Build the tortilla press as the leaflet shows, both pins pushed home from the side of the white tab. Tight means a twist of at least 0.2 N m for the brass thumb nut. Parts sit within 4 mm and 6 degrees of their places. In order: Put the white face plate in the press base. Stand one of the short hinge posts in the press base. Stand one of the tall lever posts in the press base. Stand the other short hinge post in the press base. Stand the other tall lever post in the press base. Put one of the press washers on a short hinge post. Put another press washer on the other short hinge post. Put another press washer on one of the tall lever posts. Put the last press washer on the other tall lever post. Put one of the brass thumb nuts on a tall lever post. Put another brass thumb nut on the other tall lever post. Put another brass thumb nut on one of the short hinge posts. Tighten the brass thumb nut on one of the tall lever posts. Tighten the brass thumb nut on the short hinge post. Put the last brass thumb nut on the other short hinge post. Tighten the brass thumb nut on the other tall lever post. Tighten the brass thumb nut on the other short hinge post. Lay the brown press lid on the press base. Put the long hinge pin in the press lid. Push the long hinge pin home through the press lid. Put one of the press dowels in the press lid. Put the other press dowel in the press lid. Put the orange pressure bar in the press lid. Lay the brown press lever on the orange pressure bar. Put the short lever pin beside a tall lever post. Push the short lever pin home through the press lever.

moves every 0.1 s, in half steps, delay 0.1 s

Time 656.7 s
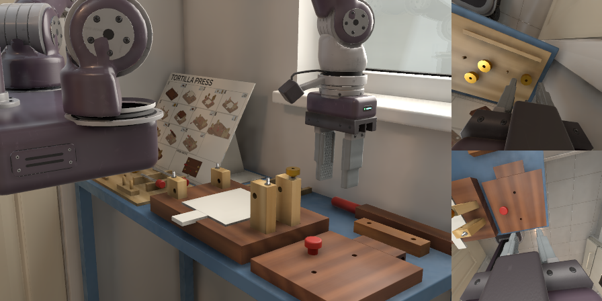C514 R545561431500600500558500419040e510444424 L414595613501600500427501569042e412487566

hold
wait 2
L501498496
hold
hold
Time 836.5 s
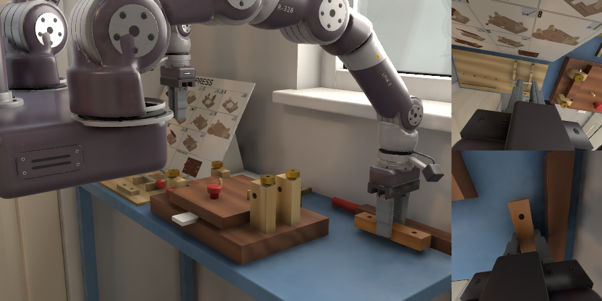C514 R583597476500600501581500559031e536496448 L473561572500600500558500418018e445455531

R498400499
R494382500
R476384506
R451396515
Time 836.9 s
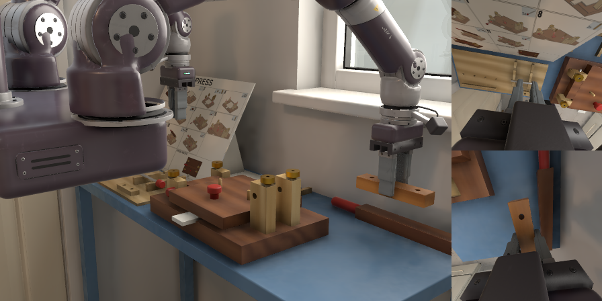C514 R581574476501600501581499559031e531478446 L473561572500600500558500418018e445455531

R417432526
R390472535
R379490541
R376496542499502502500
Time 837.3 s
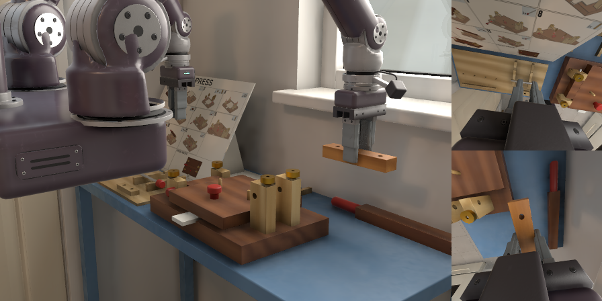C514 R559565484501600500581499559031e518463450 L473561572500600500558500418018e445455532

R378498539
R375498540
R375496540
R378498539
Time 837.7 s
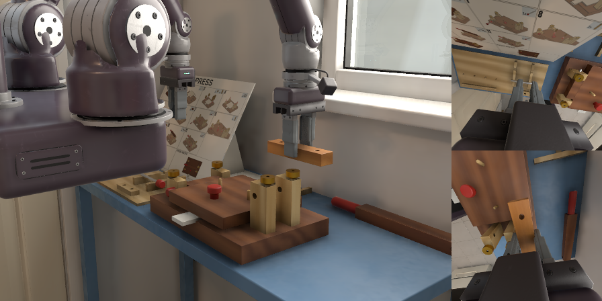C514 R532565493501600500581499558031e503457455 L473561572500600500558500418018e445455532

R380504539
R388516536
R420542523
R462564509
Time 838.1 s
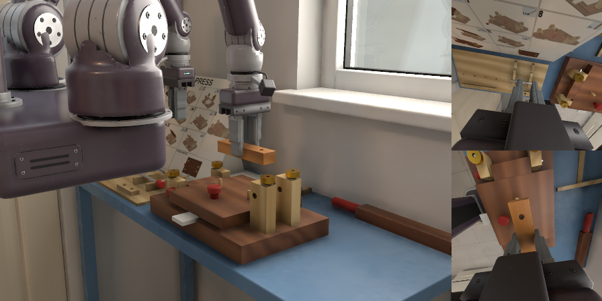C514 R510569500500600500581500558031e492458461 L473561572500600500558500418018e445455532

R487560501
R496542499
R499518497501500498500
hold
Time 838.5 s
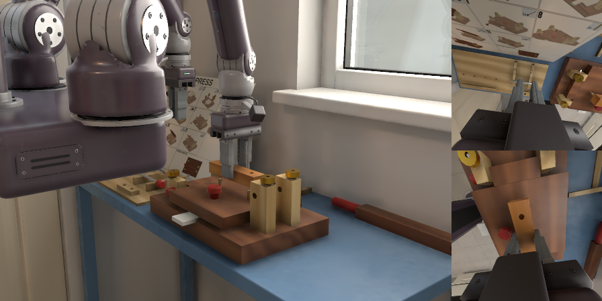C514 R508579501500600500581500558031e493464466 L473561572500600500558500418018e445455532

R499498497
hold
hold
hold
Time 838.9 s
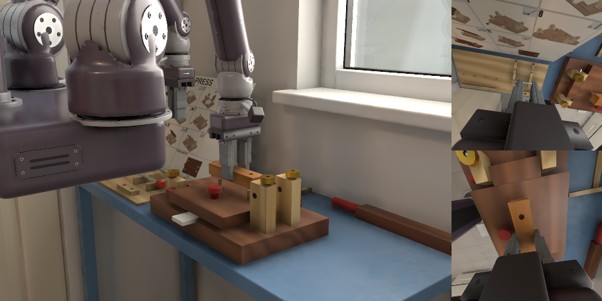C514 R508579501500600500581500558031e493464466 L473561572500600500558500418018e445455532

hold
R500498496
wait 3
R498500499
R496504500502502501500
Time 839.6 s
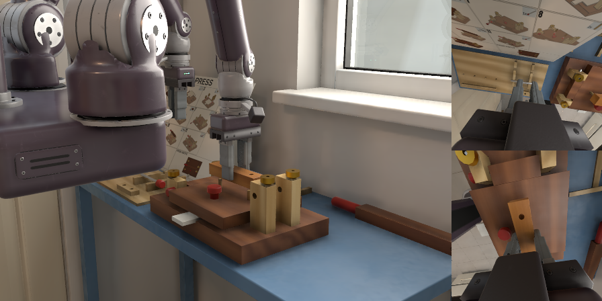C514 R508579501500600500581500558031e493464466 L473561572500600500558500418018e445455532

R495506502
R495508502
R497508501
R499508497
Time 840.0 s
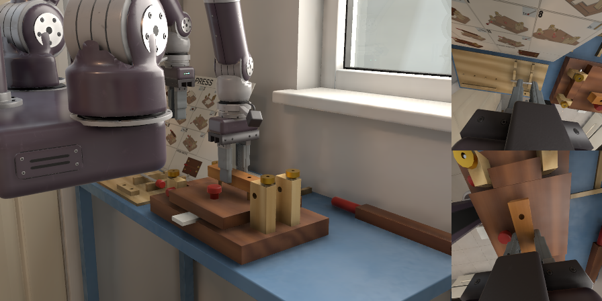C514 R507581502500600500582500558031e493466467 L473561572500600500558500418018e445455532

R499510497
R499510497
R499508497
R499508497
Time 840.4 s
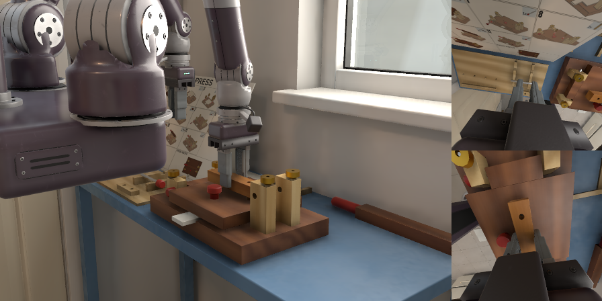C514 R507584502500600500582500558031e493468468 L473561572500600500558500418018e445455532

R500510496
R501510496
R501508498
R499508497
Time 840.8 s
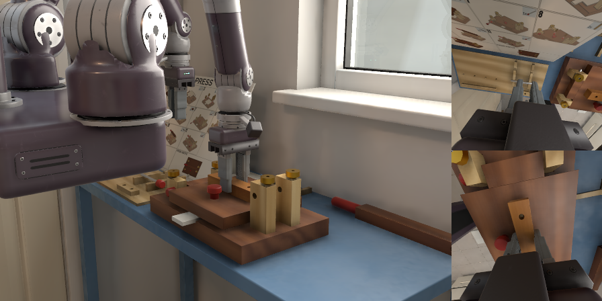C514 R508587502500600500582500558031e494470469 L473561572500600500558500418018e445455532

R499504497
R499498497
hold
hold
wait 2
